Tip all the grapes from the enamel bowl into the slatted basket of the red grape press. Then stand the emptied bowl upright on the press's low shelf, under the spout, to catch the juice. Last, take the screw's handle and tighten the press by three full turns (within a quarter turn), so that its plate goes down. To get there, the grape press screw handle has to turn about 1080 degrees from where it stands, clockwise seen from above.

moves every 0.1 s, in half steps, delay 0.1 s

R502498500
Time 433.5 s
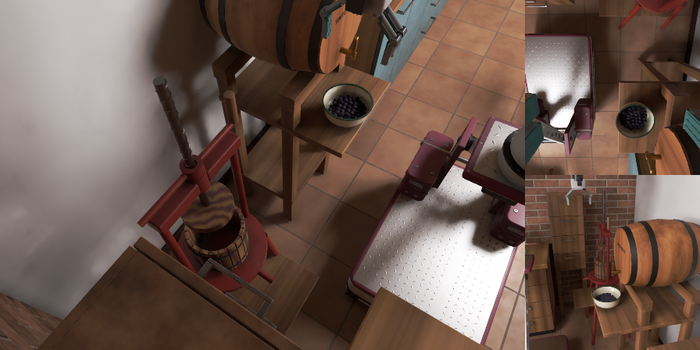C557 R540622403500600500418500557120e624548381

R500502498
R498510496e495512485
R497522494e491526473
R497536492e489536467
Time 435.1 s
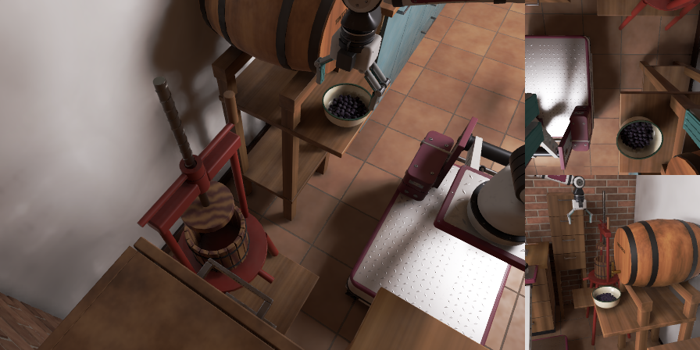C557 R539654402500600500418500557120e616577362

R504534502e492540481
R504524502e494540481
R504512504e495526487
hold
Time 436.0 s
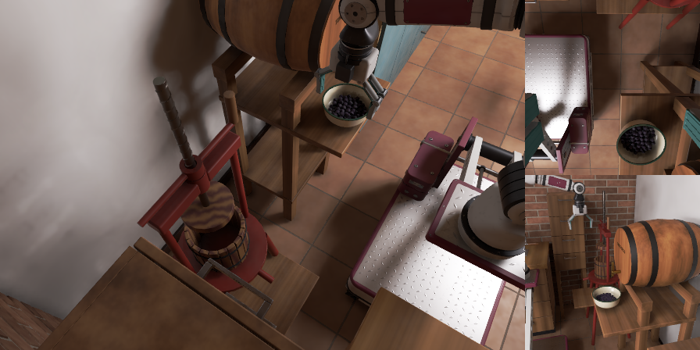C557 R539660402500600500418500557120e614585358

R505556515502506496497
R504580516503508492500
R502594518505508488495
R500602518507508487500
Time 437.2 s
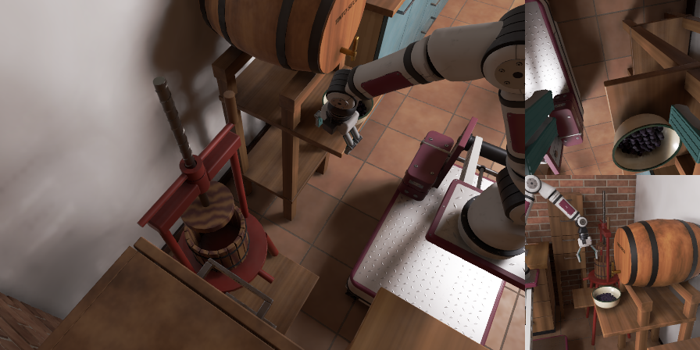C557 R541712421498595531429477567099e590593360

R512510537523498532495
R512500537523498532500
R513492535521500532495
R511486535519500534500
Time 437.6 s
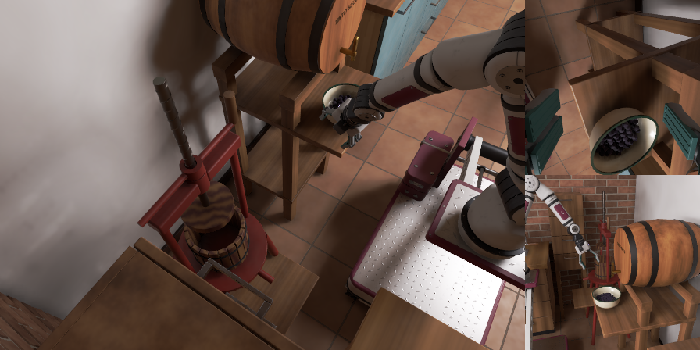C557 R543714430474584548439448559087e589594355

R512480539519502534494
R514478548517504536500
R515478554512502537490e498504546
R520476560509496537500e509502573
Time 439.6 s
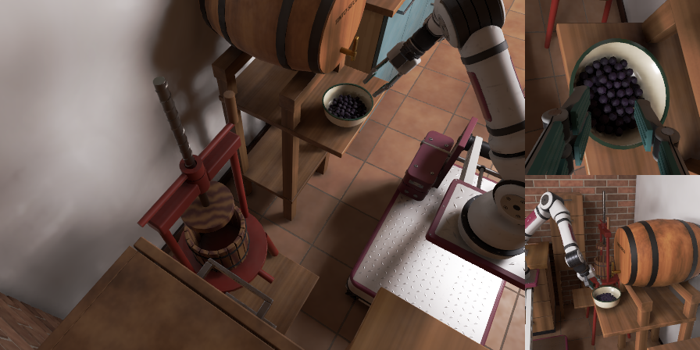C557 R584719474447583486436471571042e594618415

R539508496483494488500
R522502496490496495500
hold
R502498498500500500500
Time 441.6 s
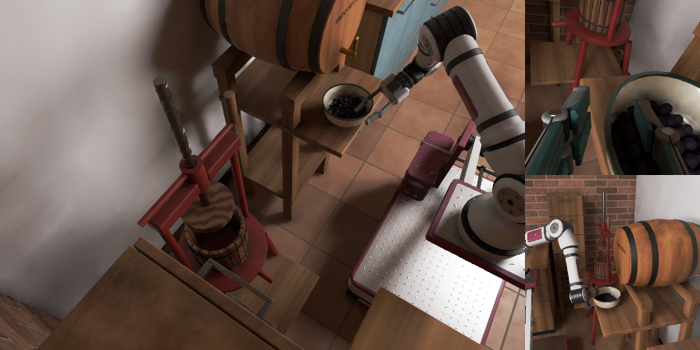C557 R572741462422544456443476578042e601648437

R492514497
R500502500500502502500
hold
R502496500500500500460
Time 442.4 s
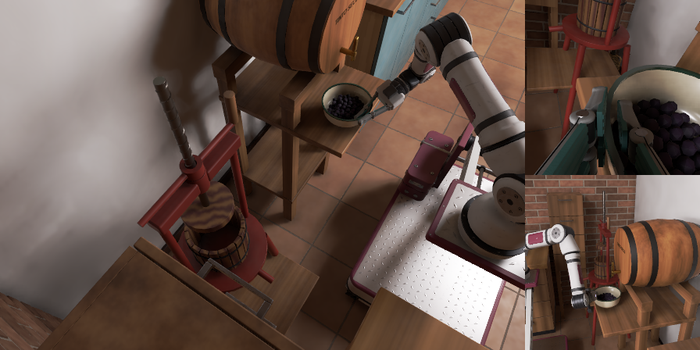C557 R571744462420541455443476579008e601650438

R507480493
R511466487
R514460483
R514464483
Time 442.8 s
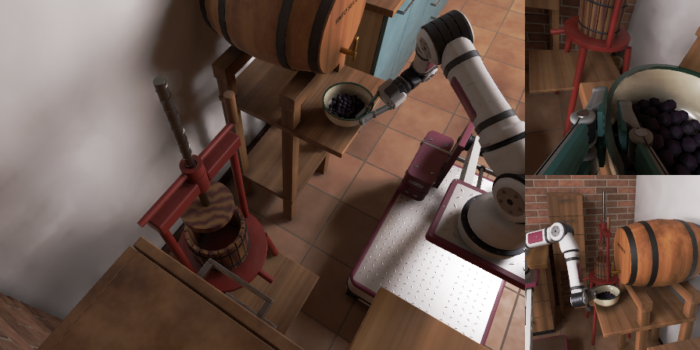C557 R572740460421541456444477579008e601645436

R509476489
R504488496
hold
hold
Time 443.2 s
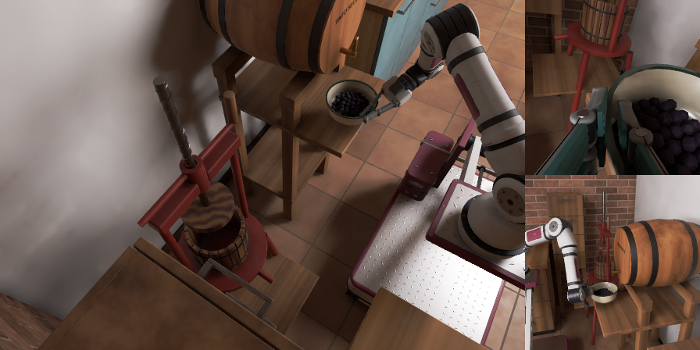C557 R573737458421541455443477579008e601642435

R502496500504500502500
hold
R499494486
R496492459502502502500
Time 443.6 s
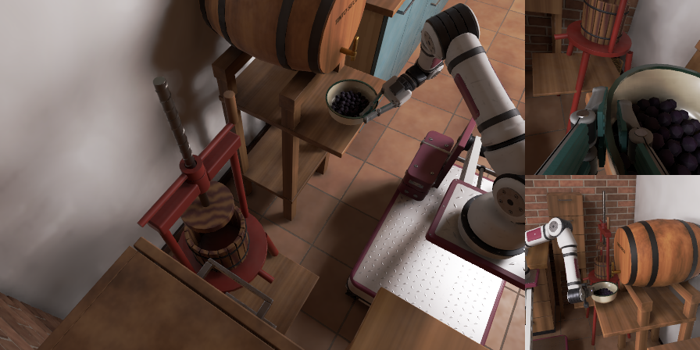C557 R573737457421541456444476579008e601642435

R491490431500504504500
R487488408498504502500
R482490398
R478492393500494502500
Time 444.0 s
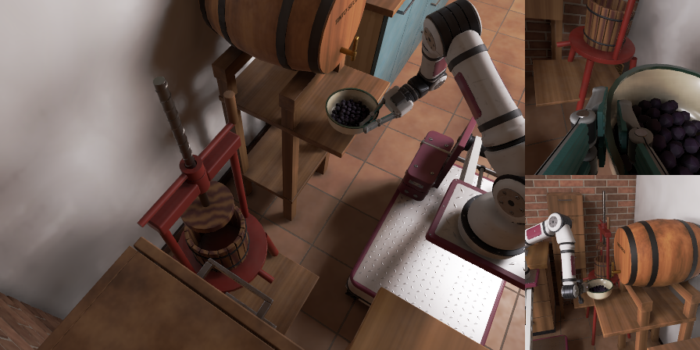C557 R571736441419540458447477581008e597634429

R474494395500486502500
R470498399502482502500
R465502400504480502500
R461500400504480502500
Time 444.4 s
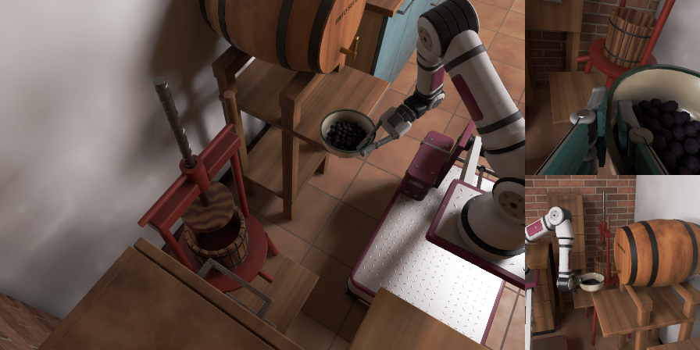C557 R564736418423540450439477576008e589630422

R459500402504482502500
R455500401504484502500
R455500405504486502500
R453500405504486504500
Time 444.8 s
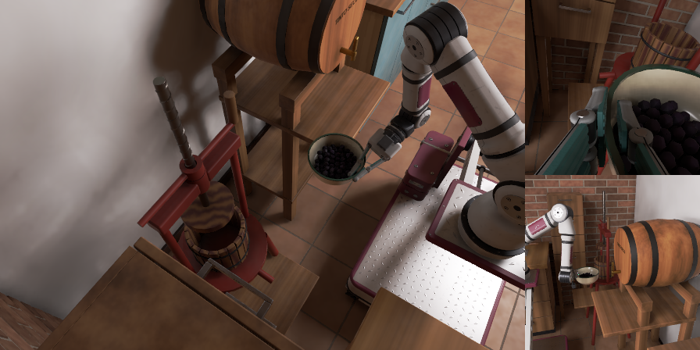C557 R554737396430540441430476567008e579628413

R451498407502488504500
R449498407502488502500
R447494406500490500500
R446490408498492498500
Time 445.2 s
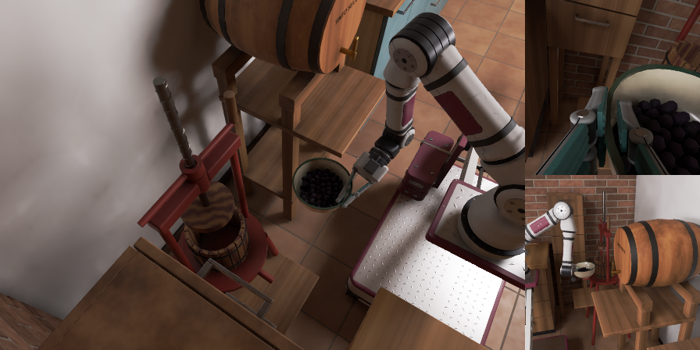C557 R542738375436540435424476560008e570627402

R448488413496492496500
R446486408495490493500
R446482408491492491500
R448482411489492489500
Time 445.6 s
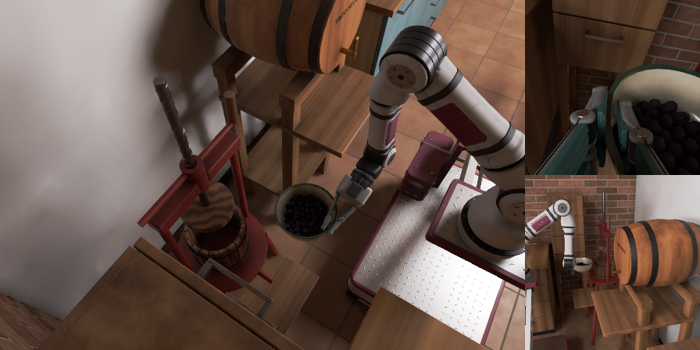C557 R530737355443541429419484556008e564624388

R446480414489492489500
R446478418489494489500
R447476429489498487500
R445474443487500487500
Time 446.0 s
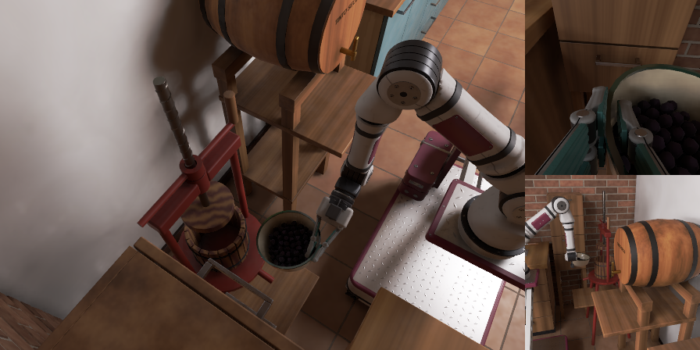C557 R517733336452540422415499552008e560622377

R440470458485506489500
R434466472483512486500
R433462486479518486500
R430460497479522486500
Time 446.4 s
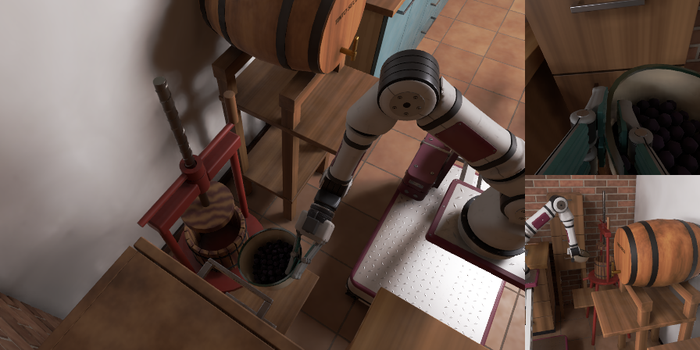C557 R503728327452536420419516556008e559622373

R431462503479524484500
R435462510479524484500
R434460514479524486500
R436460516479524486500
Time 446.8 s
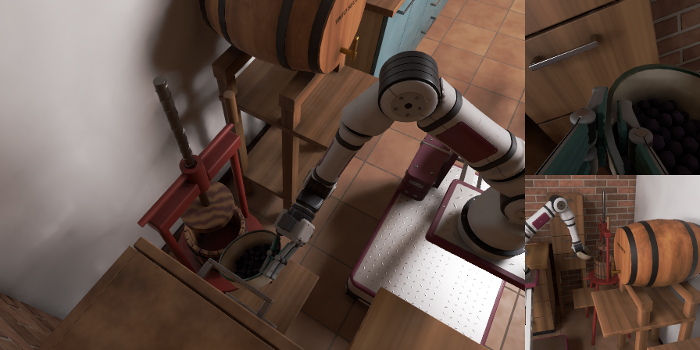C557 R488721327443530424433537565008e559622373

R445466513481522486500
R457472510487518491500
R473478507492512495500
hold
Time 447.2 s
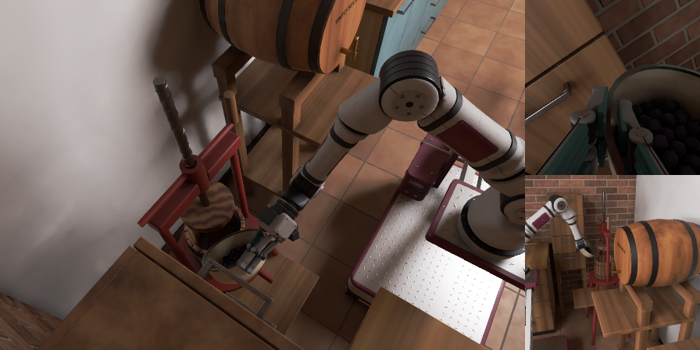C557 R476715329435526429447551568008e559622373

hold
hold
R502494500500500500500
hold
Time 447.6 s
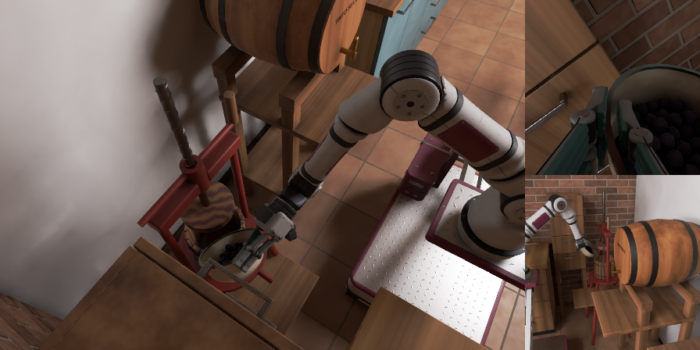C557 R475715330434526430448552568008e559622373

hold
hold
hold
hold
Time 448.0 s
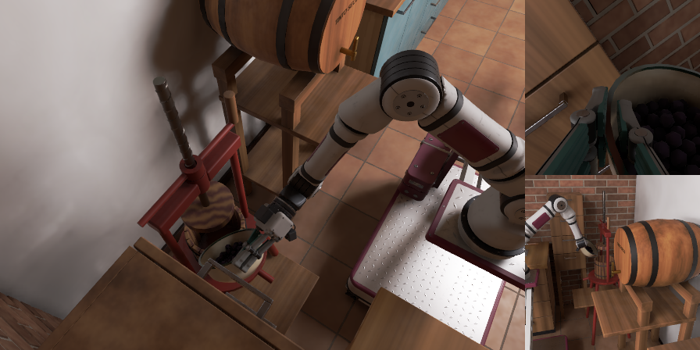C557 R475715330434526430448552568008e559622373

hold
hold
hold
hold
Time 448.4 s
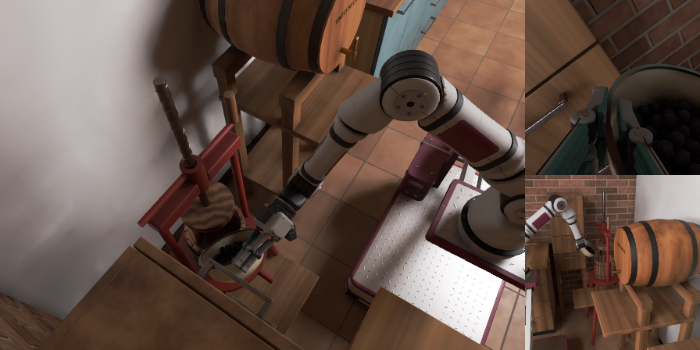C557 R475715330434526430448552568008e559622373

hold
hold
hold
hold
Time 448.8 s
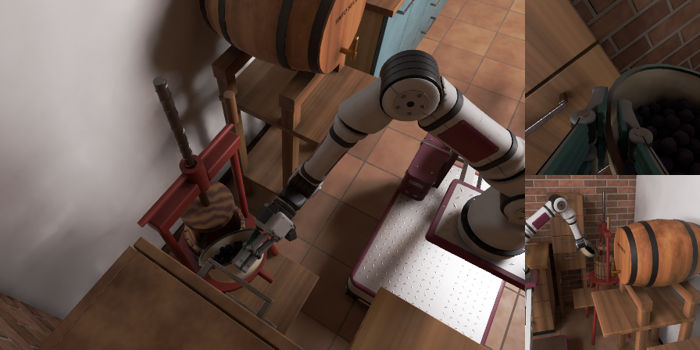C557 R475715330434526430448552568008e559622373

R492490519494500497500
R482488536486500495500
R478488544485500493500
R478486546483500492500
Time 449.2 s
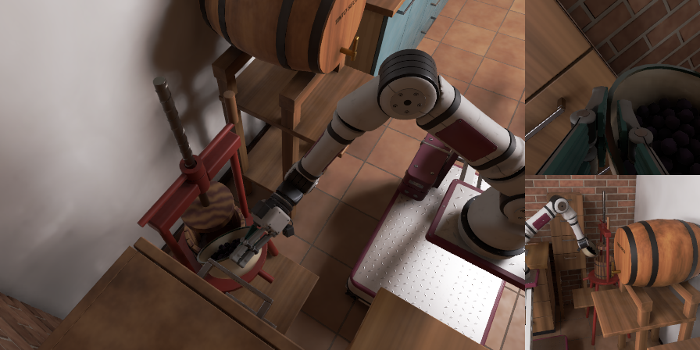C557 R473714335435524428450559564008e558625377

R477484548481500492500
R476484546481502490500
R476486544481502490500
R480486542483500492500
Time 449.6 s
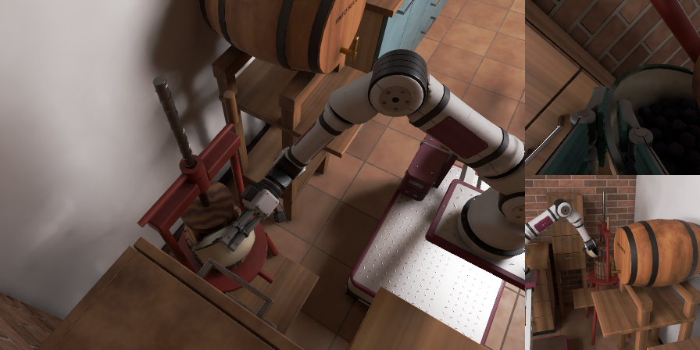C557 R467712344437518425456571554008e557630384

R485488533485500493500
R490488521488502495500
R495490514492502497500
R497488510494500497500
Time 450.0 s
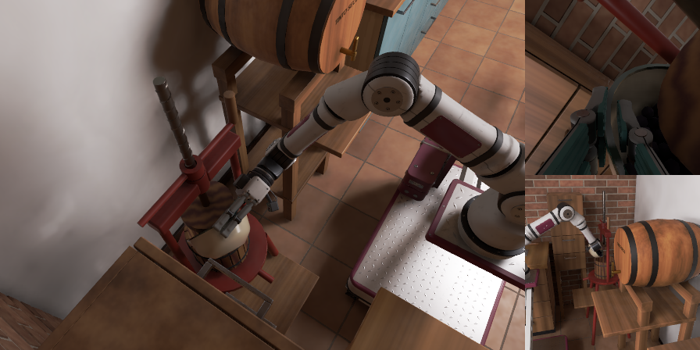C557 R463711351438514423460579547008e556634387

R499490508494500497500
R499490508494500497500
R497490508494500497500
R497490508494500497500
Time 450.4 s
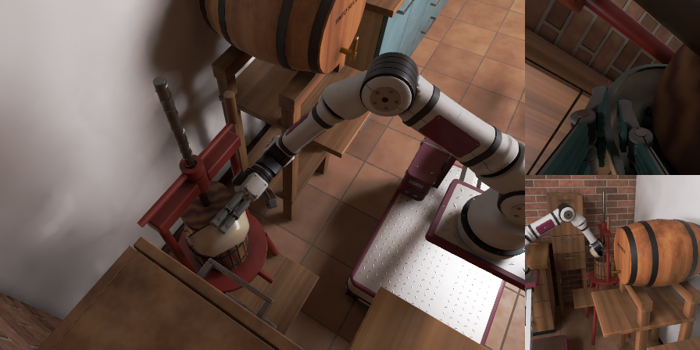C557 R463710352438512422462582543008e556635388

R499492508494500497500
R499490506494500499500
R499490506494500499500
R499490508494500497500
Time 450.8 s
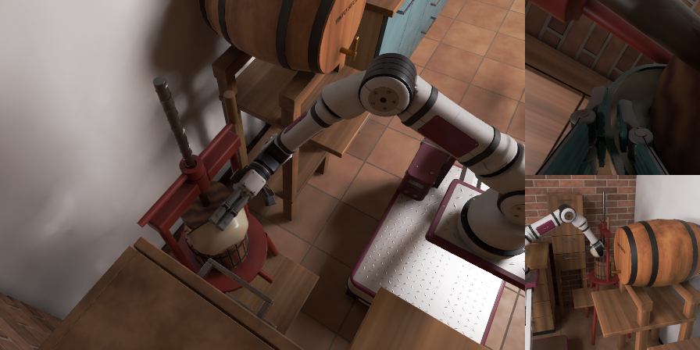C557 R462709354438510422464585539008e556636389

R499490508494500497500
R499490506494500497500
R498490504494502497500
R498490504494502497500
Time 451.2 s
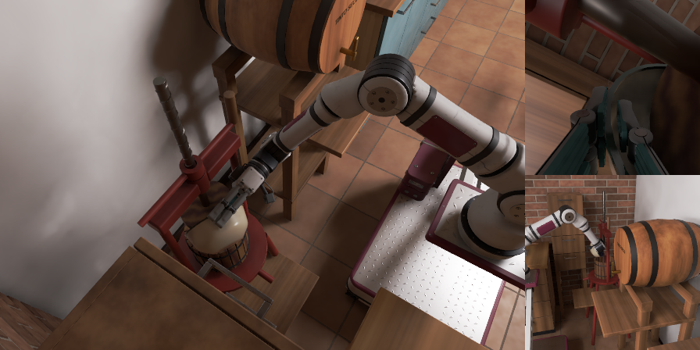C557 R461708355438508422467587535008e556637390

R499492506
R499492506494500499500
R499490506494500497500
R500490504494502497500
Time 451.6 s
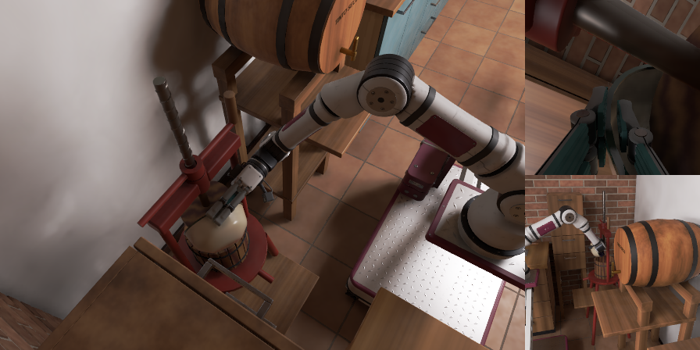C557 R460707356438506422469589532008e555638391

R500490504494502497500
R500492504494502497500
R497492506496504500500
R498490504496504500500
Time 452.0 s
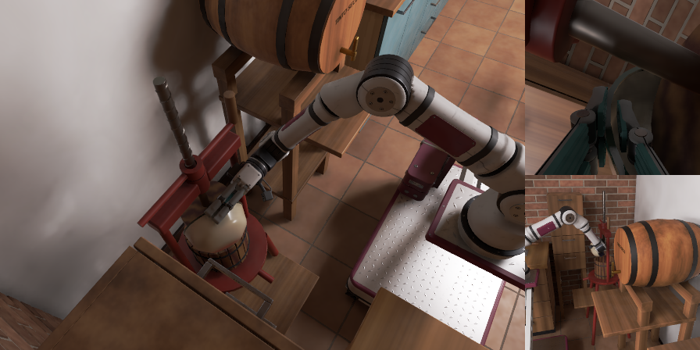C557 R459707357437505423471591530008e555638391

R500490504494504497500
R500492504
R500492504496504500500
R498490504496504500500
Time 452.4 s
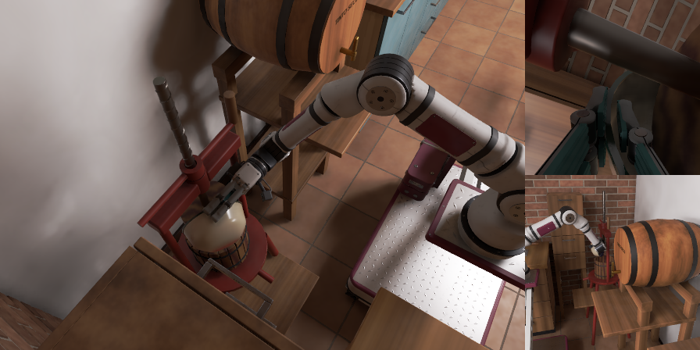C557 R458706358435503424473592528008e556638391

R500490504494504497500
R500492502494504497500
R500492502496504498500
R498490502496504500500
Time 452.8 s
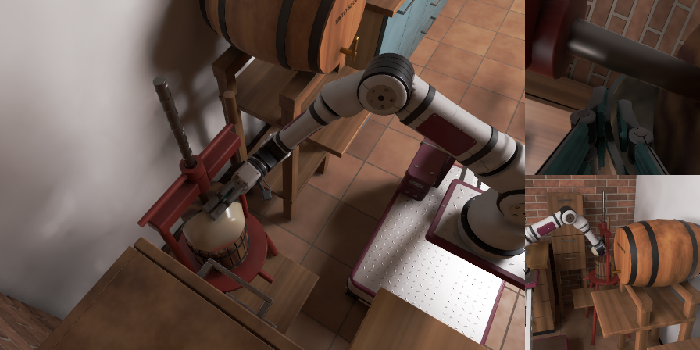C557 R458706359432502426476594525008e556638392

R498490504494504499500
R500492502494504497500
R500492502494504497500
R500490502494504499500
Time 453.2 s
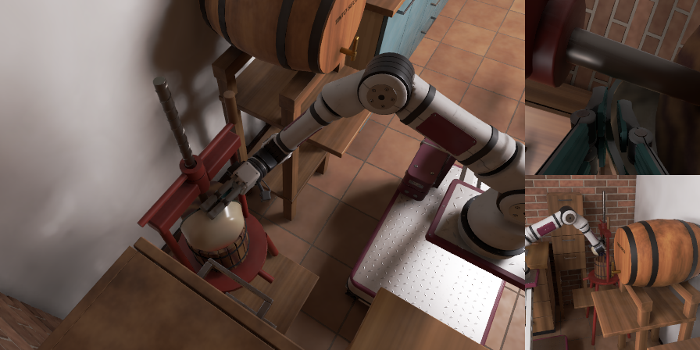C557 R457705359430501429478595522008e556638392

R500492504494502499500
R500492504494504497500
R500492504492504497500
R500490502492504497500
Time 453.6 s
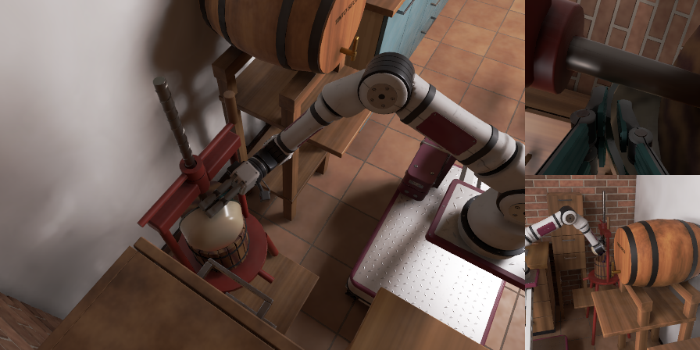C557 R456704360428499430480596519008e556638392

R500490504492504497500
R500490504492504499500
R500492504492502499500
R502492502492502497500
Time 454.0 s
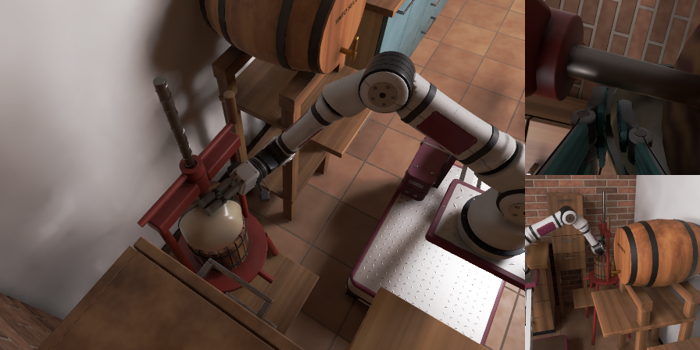C557 R455704361426496432482597514008e556638393

R502490502492502497500
R502490502490500497500
R502492502490500497500
R502492502490500497500
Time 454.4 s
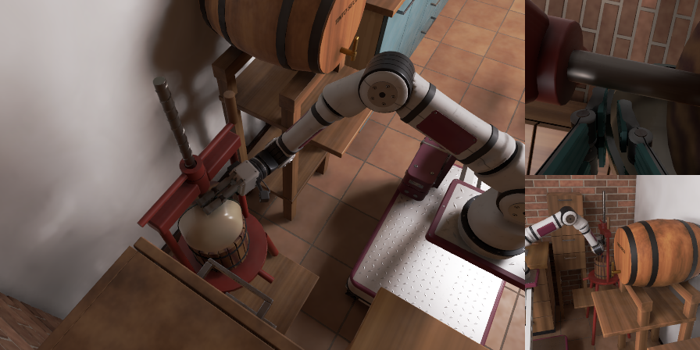C557 R455703361426494433484598508008e557639394

R502492500490500497500
R502492502488500497500
R502494502488500497500
R502496502488500497500
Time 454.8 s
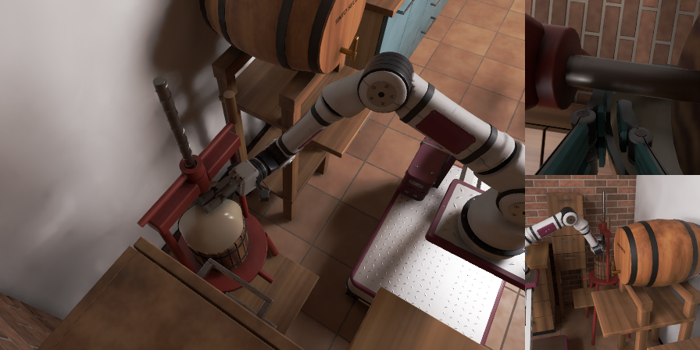C557 R455702361426491434487599501008e557640395

R502496502488502497500
R502496504488502497500
R502496504488502495500
R500496504488502497500
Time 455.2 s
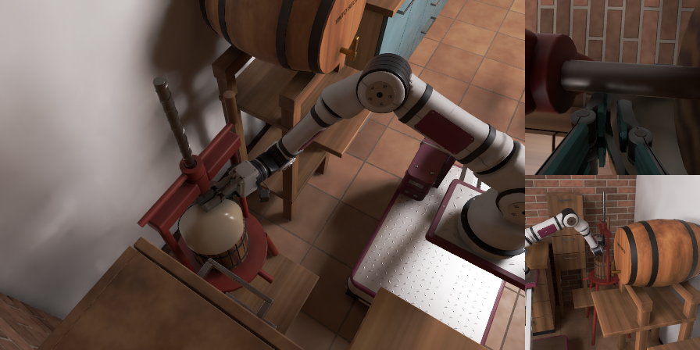C557 R455703362425488435490599493008e556642396

hold
hold
hold
hold
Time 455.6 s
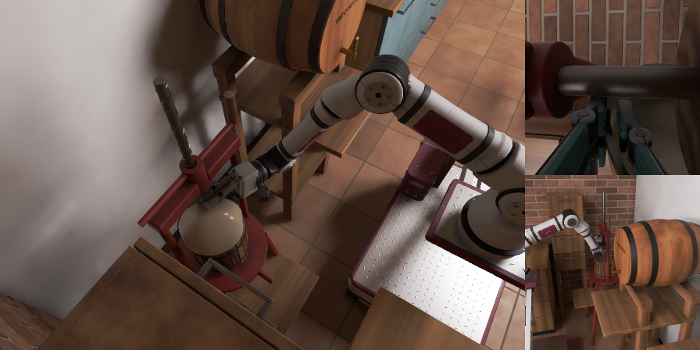C557 R455703362424486437491599489008e556643397

hold
hold
hold
hold
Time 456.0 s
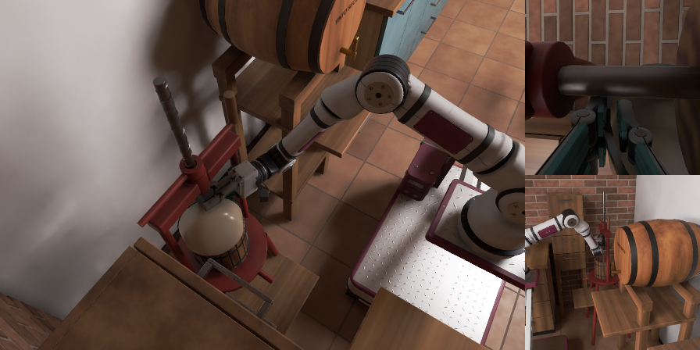C557 R455703362424486437491599489008e556643397

hold
hold
hold
hold
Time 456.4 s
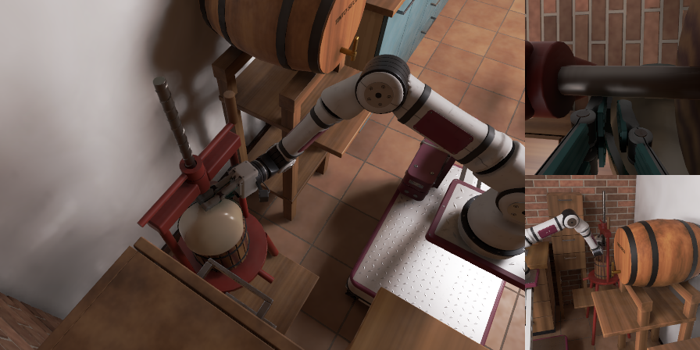C557 R455703362424486437491599489008e556643397

hold
hold
hold
hold
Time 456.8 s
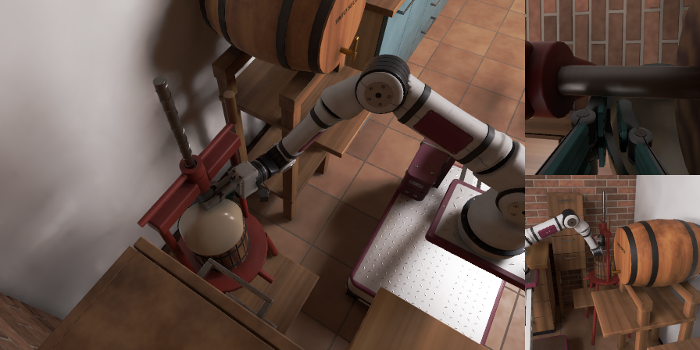C557 R455703362424486437491599489008e556643397

hold
hold
hold
hold
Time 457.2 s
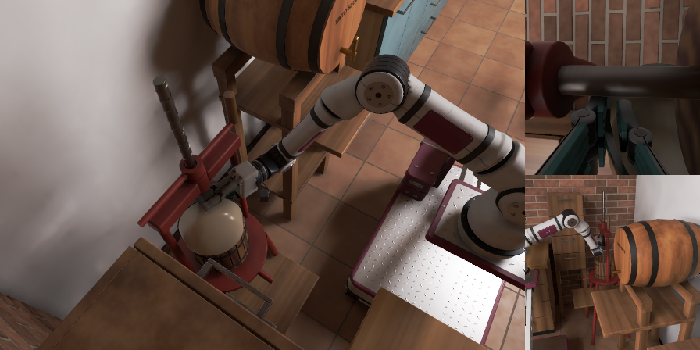C557 R455703362424486437491599489008e556643397

hold
hold
hold
hold
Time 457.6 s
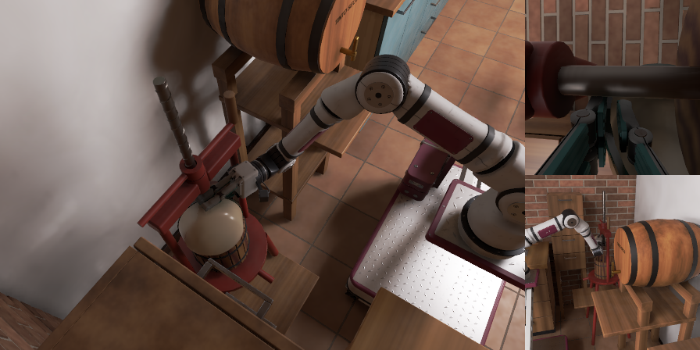C557 R455703362424486437491599489008e556643397

hold
hold
hold
hold
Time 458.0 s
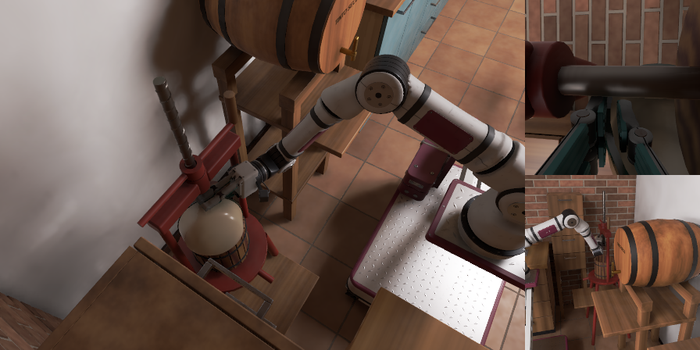C557 R455703362424486437491599489008e556643397

R507490493510498503500
R509486487523496508500
R509488485531496511500
R509498487531494511500
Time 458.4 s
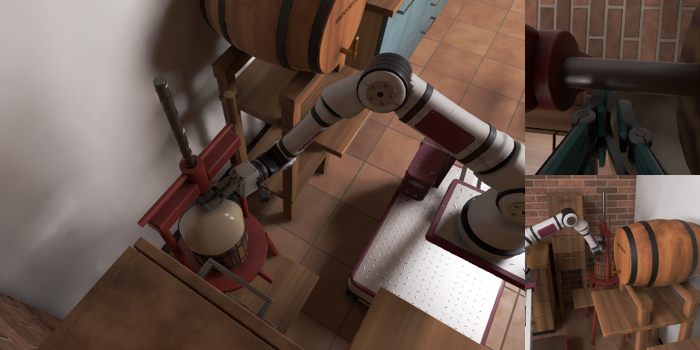C557 R456701360426491434487599501008e557638394

R511504489531492513500
R513510491531488513500
R517512488529484513500
R524512482527480513500e497500494
